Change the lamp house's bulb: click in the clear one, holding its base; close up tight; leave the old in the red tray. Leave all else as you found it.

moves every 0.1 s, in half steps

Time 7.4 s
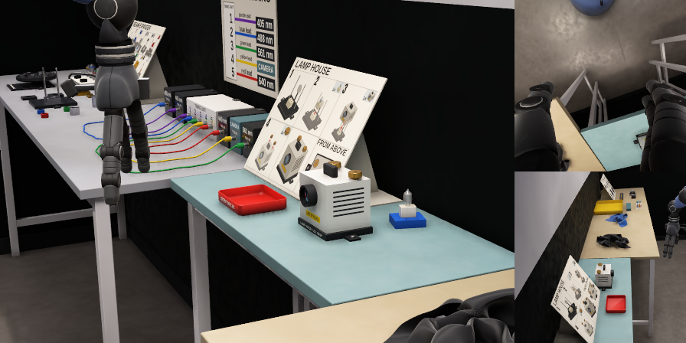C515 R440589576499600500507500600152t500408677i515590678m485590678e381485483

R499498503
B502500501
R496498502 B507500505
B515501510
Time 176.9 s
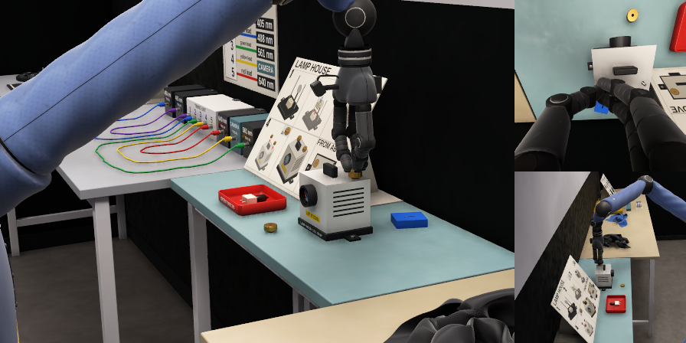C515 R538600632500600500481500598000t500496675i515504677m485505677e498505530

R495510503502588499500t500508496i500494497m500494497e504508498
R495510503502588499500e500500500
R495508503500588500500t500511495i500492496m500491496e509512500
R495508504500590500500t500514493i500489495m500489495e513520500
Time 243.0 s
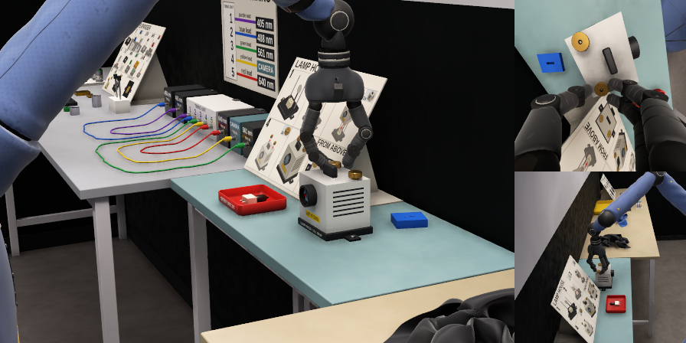C515 R531603652500600500400500506024t500476677i515523678m485523678e474484555

hold
Rt500505500i500492500m500495500
Ri500490500
Rt500505500i500495500
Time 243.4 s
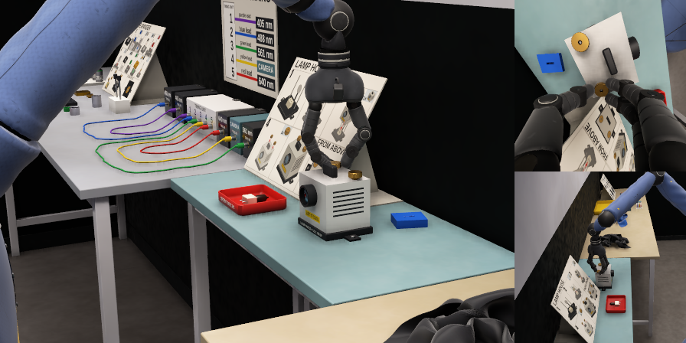C515 R531603652500600500400500506017t500479677i515518679m485519678e474484555

Rt500501500i500501500m500495500
Ri500501499m500495500
Rt500504498i500496498m500498499
Rt500512496i500490497m500495497
Rt500516494i500487496m500491496
R496496502500508500500
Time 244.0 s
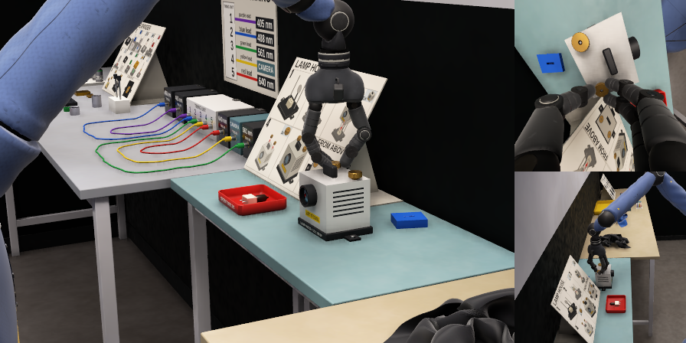C515 R531603652500600500400500506013t500481677i515517678m485517677e474484555

R496496502500526500500
R496496502502542499500
R496496500502550499500t500516493i500487495m500489496
R496498500500556500500t500518492i500486495m500488495
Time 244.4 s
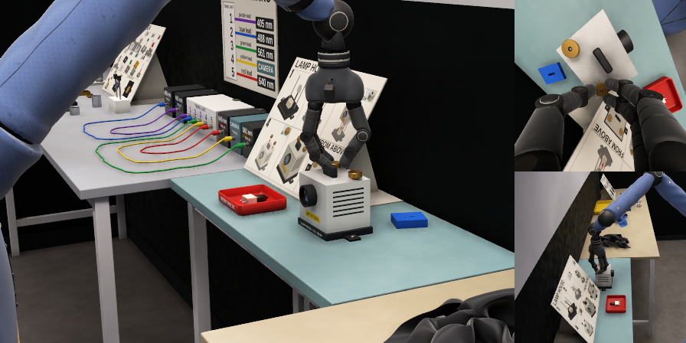C515 R531603651500600500404500528012t500481676i515517678m485516677e478486552

R495496503500558500500t500519492i500485495m500487495
R494496501501560502500t500517493i500487495m500489496e521520497
R494498501501560502500t500519491i500486494m500488495
R494498501500558500500
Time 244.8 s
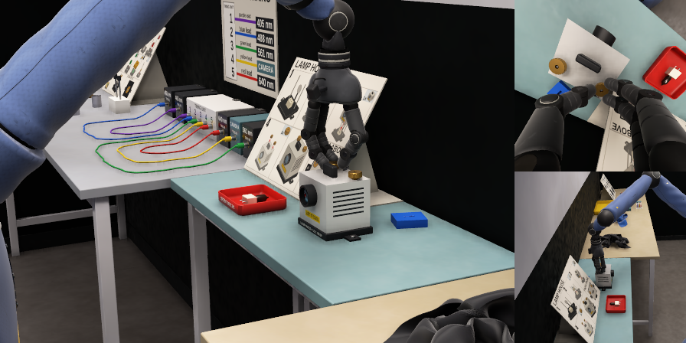C515 R531603651500600500428500569011t500481676i515516678m485515677e482490551

R494496501500558500500
R494498501500558500500t500519492
R495498503500560500500
R495496503501554502500e516518501
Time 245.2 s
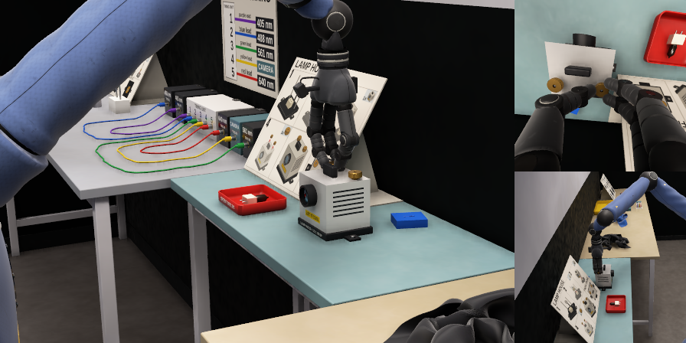C515 R530603651501600500463500593011t500481676i515516678m485515677e486494549

R495498503501544502500
R495498503500530500500
R496498502
R497498504500504500500
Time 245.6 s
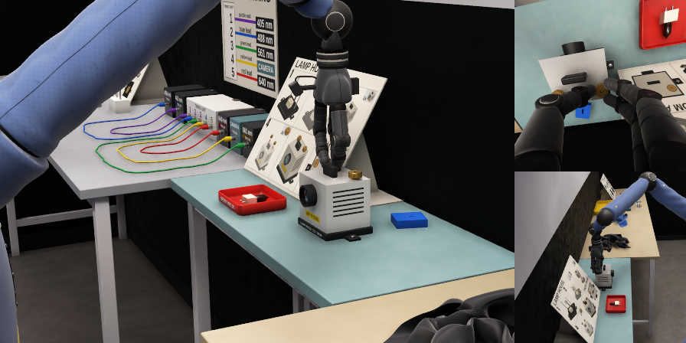C515 R530603651500600500484500599011t500482676i515514677m485517677e488496548

Ri500489496m500486495
hold
Rt500510496i500494498m500493497
Rt500499500i500500499m500499500
Rt500498500i500501500m500501500
Rt500498500i500503500m500503500
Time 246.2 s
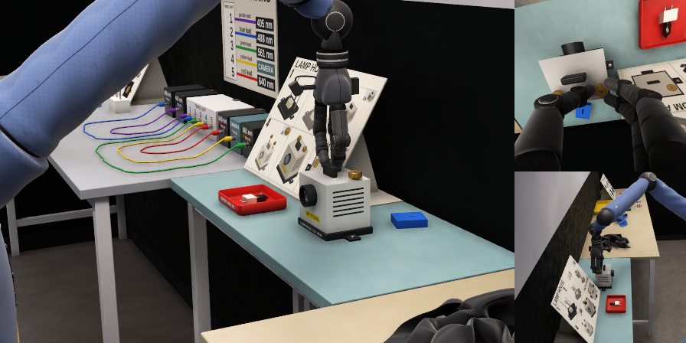C515 R530603651500600500485500599014t500479677i515515677m485517678e488496549

R498498501t500497500i500504500m500504500
Ri500504500
Ri500503500
Ri500502500
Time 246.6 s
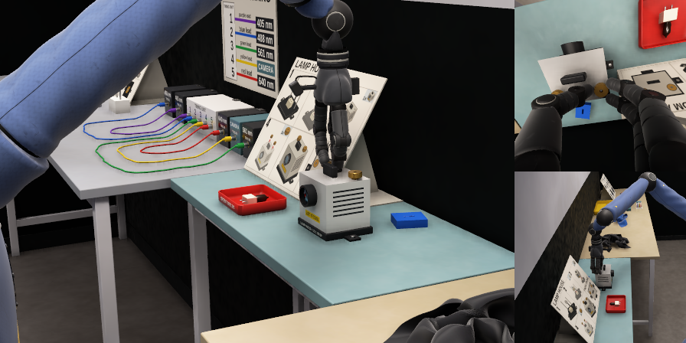C515 R530603651500600500485500599022t500476677i515520677m485521678e488496548

Ri500503500m500501500
hold
Rm500501500
Rt500499500i500502501
R496498502500488500500
R496498502500468500500m500501500
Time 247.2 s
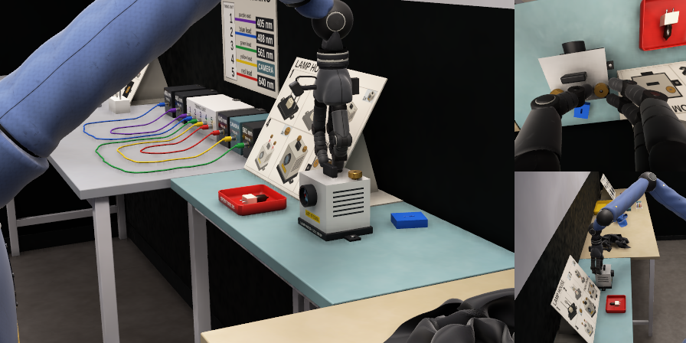C515 R530603651500600500479500598024t500476677i515523678m485522678e488495548

R499498503500446500500
R499496503499424498500e478478518
R499498503499412498500
R497496504500406500500
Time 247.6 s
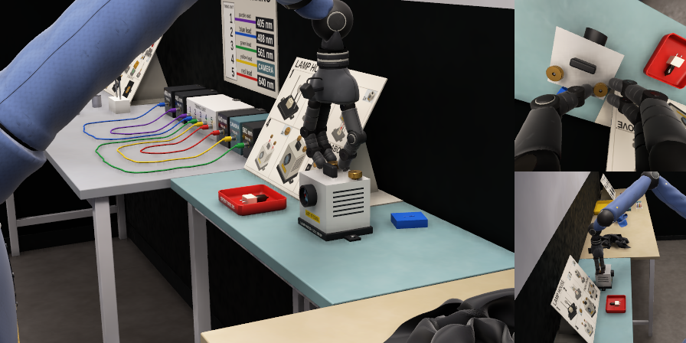C515 R530603651500600500429500570025t500475677i515523678m485523678e483491550

R499498503500406500500e469474519
R499498503499410498500
R498496501499424498500
R498496501500442500500
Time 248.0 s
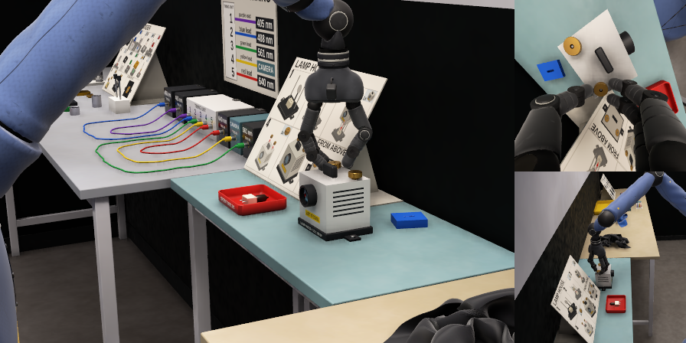C515 R531603652500600500401500516025t500475677i515523678m485523678e476485554

R498498501500466500500e503504505
R498498501500486500500
hold
hold
hold
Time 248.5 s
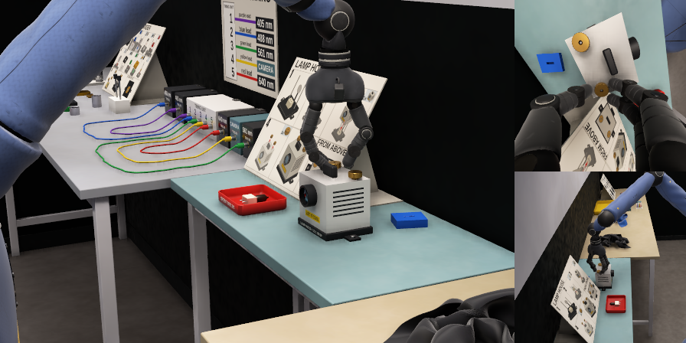C515 R531603652500600500400500506025t500475677i515523678m485523678e476485554

hold
Rt500504500i500495500m500497500
Rt500505500m500490500
Rt500505500i500494500m500494500
Rt500505500i500494500m500495500
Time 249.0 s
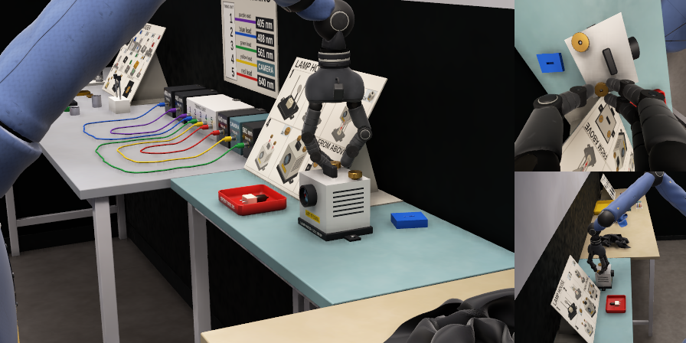C515 R531603652500600500400500506016t500479677i515519678m485517678e476485554

Rt500503499i500498499m500498499
Rt500509496i500494497m500493497
Rt500514494i500490496m500490496
Ri500490496
R496498502500502500500i500490496m500490497
R496498502500518500500
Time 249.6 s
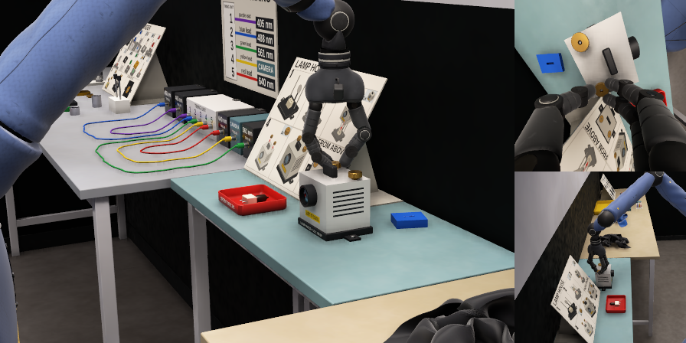C515 R531603652500600500400500508012t500481676i515517678m485515677e476485554

R496496502500534500500m500491497
R496498500500546500500t500514494i500490496
R496498500500554500500t500516494i500488496m500490496
R496496500500558500500t500518492m500488495
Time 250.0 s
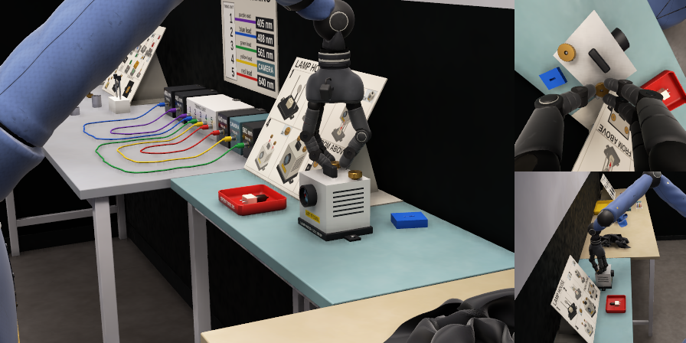C515 R531603651500600500409500542011t500481676i515515677m485516678e480488552

R494498501500558500500t500519492i500488496m500486495
R496498502500560500500i500491496m500485494e520520499
R495498504500560500500m500483493
R495498504500560500500
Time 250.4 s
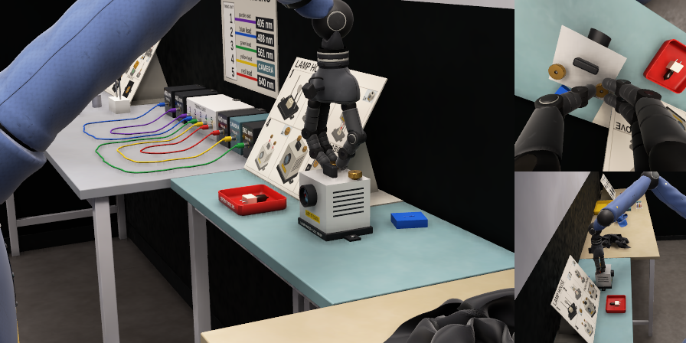C515 R530602651500600500435500576010t500482676i515512676m485517678e484491550

R497500504500560500500
R500500504500560500500i500496498
R500500504500558500500e519522497
R500502504502550499500t500517493i500498500m500481492
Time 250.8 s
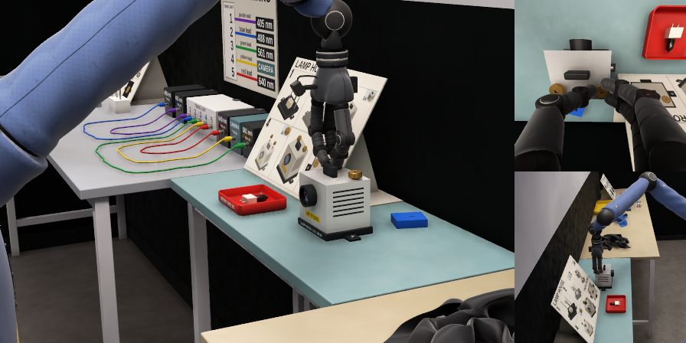C515 R530602651500600500467500594008t500483675i515509675m485519678e488495549

R500502504502540499500
R502502504500524500500
Ri500501500m500479491
hold
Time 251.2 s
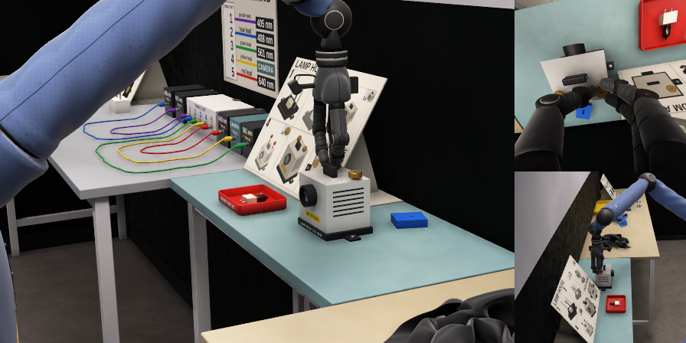C515 R530602651500600499485501599008t500483675i515509675m485519678e489497549

hold
R502502504t500508497i500501500m500489496
Rt500499500i500499500m500500501
Rt500498500i500501500m500501500
Rt500498500i500503501m500503500
Rt500497500i500505501m500504500
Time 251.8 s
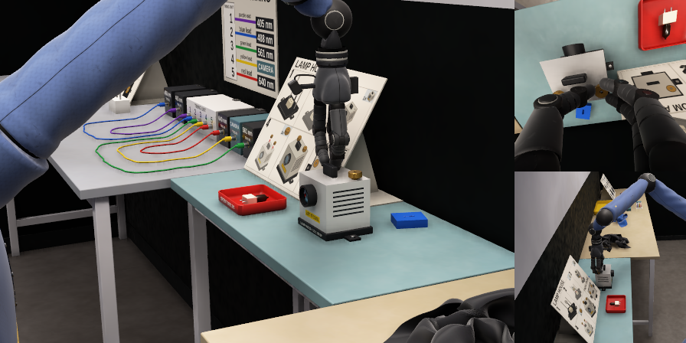C515 R530602651500600499485500599011t500480676i515508675m485521679e489497549

Rt500497500i500506501m500504500
Ri500507502m500502500
Ri500508502
Rt500501500i500509503
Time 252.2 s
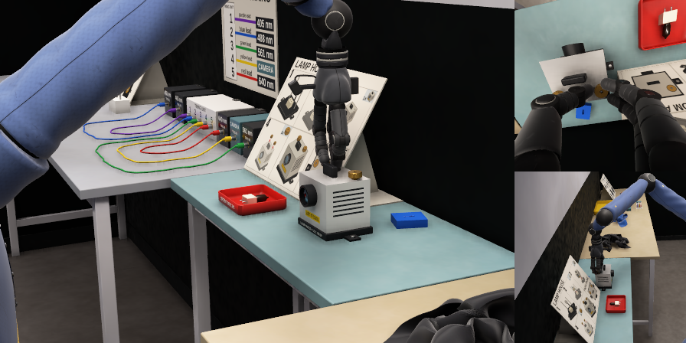C515 R530602651499600500485500599017t500477676i515510674m485524679e490497549

hold
Ri500508503
Ri500508503
R499496503
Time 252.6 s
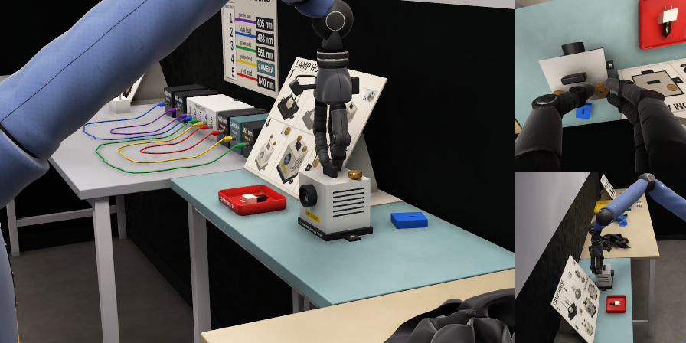C515 R530603651500600500485500599020t500478676i515518677m485524679e490497548

R498488501
R496476502i500497499
R496466502t500499500i500500499
R496466502t500498500i500502500m500499499e487488504
